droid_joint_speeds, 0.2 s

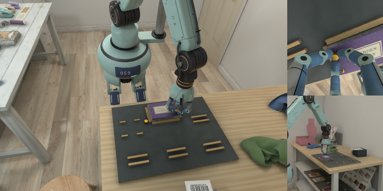R joints -19 28 108 -5 36 166, 426 156 54, 0 0 -100, -80 -60 0, 11, tips 0 -13 146, 12 7 146, -12 7 147. Torso joints 260. Base. Camera 848 -93 615, -68 16 -72, 19 98 4

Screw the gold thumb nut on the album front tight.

[0.00, 0.00, 0.00, 0.00, -0.01, 0.03, 1.00, 0.000, -0.012, 0.011, 0.018, 0.013, 0.012, -0.018, 0.007, 0.014, 0.000, 0.000, 0.000, 0.00]
